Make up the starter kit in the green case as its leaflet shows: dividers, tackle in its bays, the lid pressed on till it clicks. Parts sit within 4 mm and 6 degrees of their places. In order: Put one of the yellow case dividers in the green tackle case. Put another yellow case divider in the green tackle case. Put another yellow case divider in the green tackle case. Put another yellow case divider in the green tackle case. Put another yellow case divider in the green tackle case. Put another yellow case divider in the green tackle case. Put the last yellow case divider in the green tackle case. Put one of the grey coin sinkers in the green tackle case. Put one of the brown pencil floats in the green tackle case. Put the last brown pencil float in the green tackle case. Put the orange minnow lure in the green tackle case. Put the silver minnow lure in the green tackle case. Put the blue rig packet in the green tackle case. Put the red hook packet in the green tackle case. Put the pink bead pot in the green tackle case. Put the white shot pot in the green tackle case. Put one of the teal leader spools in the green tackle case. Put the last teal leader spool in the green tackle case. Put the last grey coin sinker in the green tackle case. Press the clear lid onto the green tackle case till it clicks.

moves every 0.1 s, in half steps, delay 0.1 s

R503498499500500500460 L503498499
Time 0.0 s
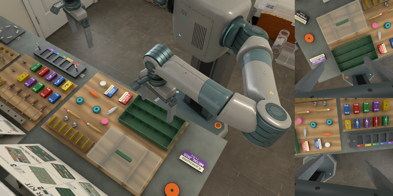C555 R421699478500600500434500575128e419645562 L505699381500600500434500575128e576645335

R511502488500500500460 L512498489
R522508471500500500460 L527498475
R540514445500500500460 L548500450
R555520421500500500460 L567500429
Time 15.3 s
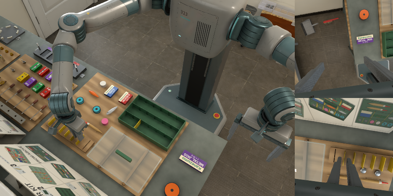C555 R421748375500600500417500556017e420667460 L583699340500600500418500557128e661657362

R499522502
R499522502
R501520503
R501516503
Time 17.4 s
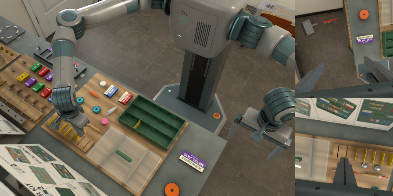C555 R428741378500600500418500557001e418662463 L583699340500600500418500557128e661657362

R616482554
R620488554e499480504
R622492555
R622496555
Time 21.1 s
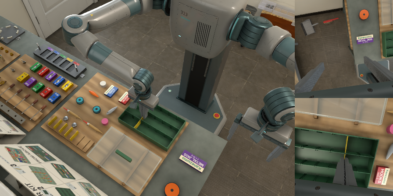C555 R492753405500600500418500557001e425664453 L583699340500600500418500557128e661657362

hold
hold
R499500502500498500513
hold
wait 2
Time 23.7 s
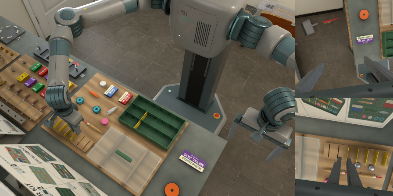C555 R415747381501600501418500557017e417666465 L582699340500600500418500557128e661657362

hold
hold
hold
hold
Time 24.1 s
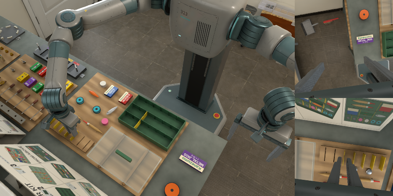C555 R413748380500600500418500557017e417666465 L583699340500600500418500557128e661657362

hold
hold
hold
R502498501
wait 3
R499508502
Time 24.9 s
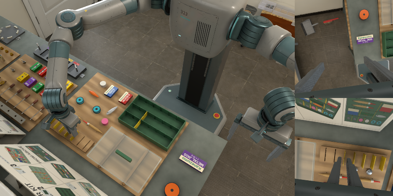C555 R414748380500600500418500557017e417666465 L583699340500600500418500557128e661657362

R497516501
R497522501
R499524502
R501520503
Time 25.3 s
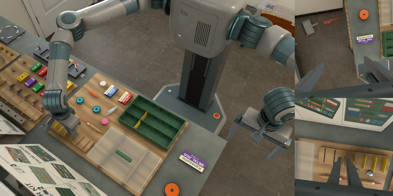C555 R413751380500600500418500557017e418668464 L583699340500600500418500557128e661657362

R501516503
hold
hold
hold
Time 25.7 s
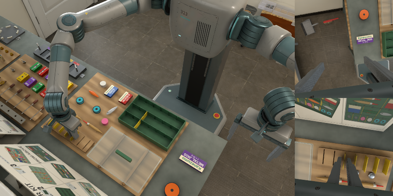C555 R413753380500600500418500557017e418669464 L583699340500600500418500557128e661657362

hold
R501500503500500500483
hold
hold
hold
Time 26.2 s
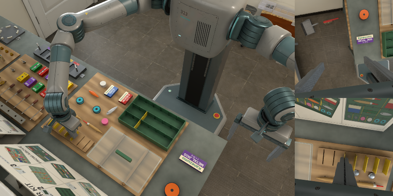C555 R413753380499600500418499557001e418669464 L583699340500600500418500557128e661657362

R501492503
R501478503
R501460503
R501442503498500499500
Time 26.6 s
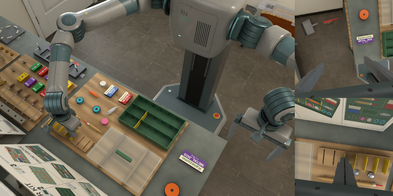C555 R413750380500600500418499557001e418668464 L582699340500600500418500557128e661657362

R516436508
R545442523
R578454535
R603466547
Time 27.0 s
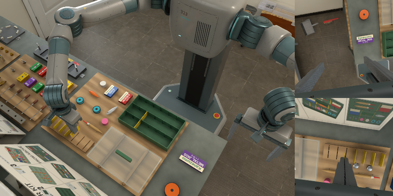C555 R422741383500600500418500557001e416662467 L583699340500600500418500557128e661657362

R617476552e490472522
R624482556
R627488559
R627492559
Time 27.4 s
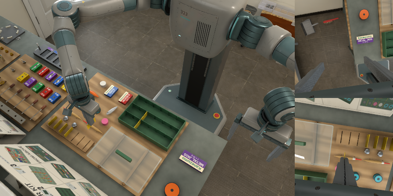C555 R442738391499600499418500557001e414658471 L583699340500600500418500557128e661657362

R628494557
R628496557
R628498557
R630500558e517492471
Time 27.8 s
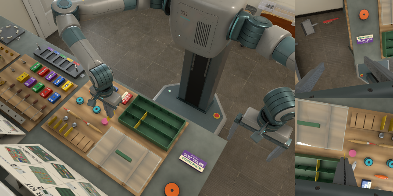C555 R463738400499600499418500557001e415656470 L583699340500600500418500557128e661657362

R628502557e527490460
R628504557
R628508557
R627512559
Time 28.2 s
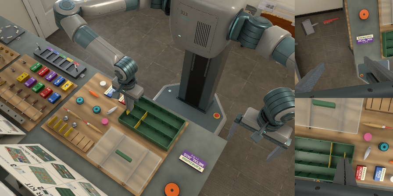C555 R484739409499600499418500557001e419654463 L583699340500600500418500557128e661657362

R614520552
R592530542501498498500
R562528530
R532520517
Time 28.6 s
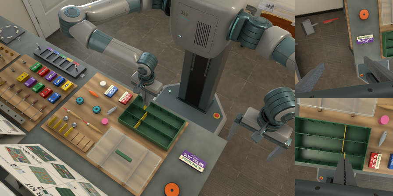C555 R498743415499600500417500556001e425657455 L583699340500600500418500557128e661657362

hold
R504502505
hold
hold
hold
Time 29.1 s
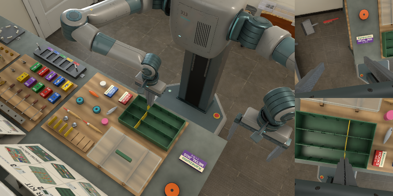C555 R499744416500600500417500556001e426658454 L583699340500600500418500557128e661657362

R501502503
R501506503
R501510503500502500500
R501512503
R499512502e502502497
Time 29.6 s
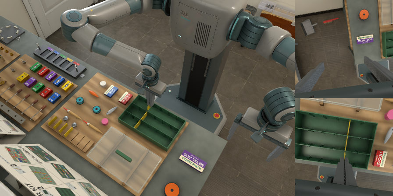C555 R500745416500600500418500557001e426659453 L583699340500600500418500557128e661657362

R499512502e502504497
R499512502
R501512503
R501514503
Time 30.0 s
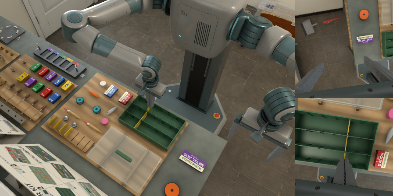C555 R499747416500600500418500557001e426660453 L583699340500600500418500557128e661657362

R499514502
R499514502
R499514502
R499514504
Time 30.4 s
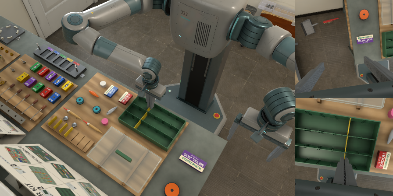C555 R499750416500600500418500557001e426662453 L583699340500600500418500557128e661657362

R499512504
R501512503
R499512502
hold
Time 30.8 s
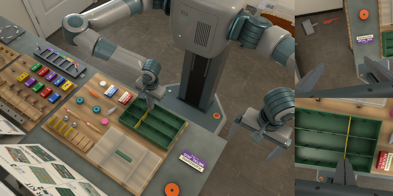C555 R499752416500600500418500557001e426663452 L583699340500600500418500557128e661657362

hold
R501500503
hold
hold
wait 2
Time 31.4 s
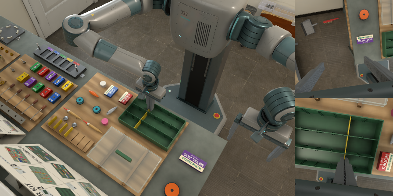C555 R499753416500600500418500557001e426664452 L583699340500600500418500557128e661657362

hold
R499500504
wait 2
R499500502500500500513
hold
R499500502
hold
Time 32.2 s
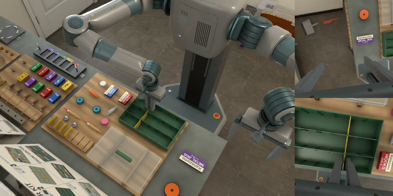C555 R499753416500600500418500557014e426664452 L583699340500600500418500557128e661657362

R501496503
R501478503
R494458501
R465448491
R431450480
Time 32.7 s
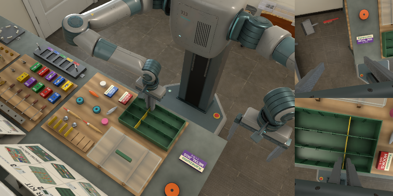C555 R498748415500600500418500557014e425661454 L583699340500600500418500557128e661657362

R399462468
R379474462500500500503e453484567
R368482460e457492565
R365488458e464496558
